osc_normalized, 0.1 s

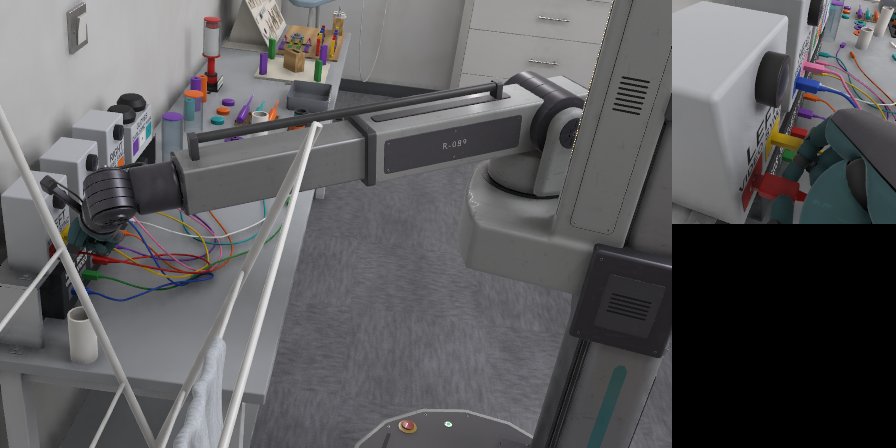R 751 411 153, 48 19 -86, 19 -98 -11, 0, tips 17 35 104, 19 60 104, 7 33 70, -8 29 63, -17 31 56. Base. Camera 52 1366 874, 22 -85 -48, -95 -30 10

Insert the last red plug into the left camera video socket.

[0.011, 0.003, 0.005, 0.000, 0.000, 0.000, 1.00, 0.000, 0.000, 0.000, 0.000, 0.000, 0.000, 0.000, 0.000, 0.000, 0.000, 0.000, 0.000, 0.000, 0.000, 0.000, 0.000, 0.000, 0.000]
